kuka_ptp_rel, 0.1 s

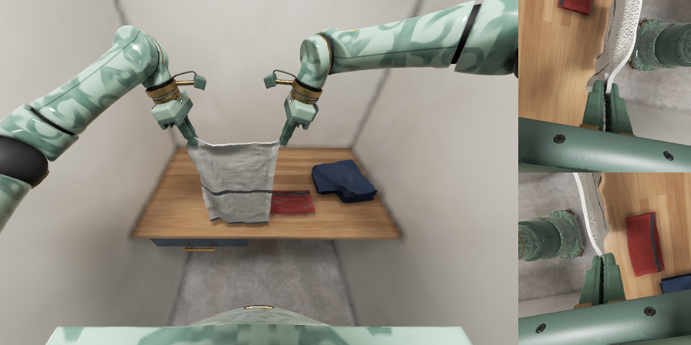R joints 119 19 -122 79 -69 77 113, 505 -70 1331, 0 26 -96, 100 0 0, 2. L joints 82 35 -62 84 135 -128 3, 504 186 1330, 0 -23 -97, -100 1 0, 5. Torso joints 577. Base. Head 0 46. Camera 97 0 1617, 70 0 -72, 0 -100 0

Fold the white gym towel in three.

R: PTP_REL {A1 0.64, A2 -0.49, A3 0.32, A4 2.59, A5 -0.30, A6 -1.37, A7 3.29}
R: GRIP(0.0)
L: PTP_REL {A1 -0.55, A2 2.80, A3 0.14, A4 3.36, A5 0.83, A6 0.40, A7 0.45}
L: GRIP(3.3)
